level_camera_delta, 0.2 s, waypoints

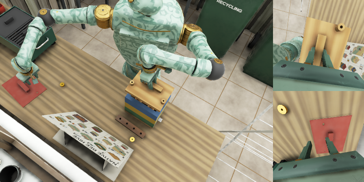R -545 1082 624, -14 98 11, -57 1 -82, 47. L 137 871 496, 22 97 -14, -54 0 -84, 25. Base. Camera 1175, 6 88 47, 100 -7 0

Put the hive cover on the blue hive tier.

R445509498503508506500 L500499500500500500475 B500500500
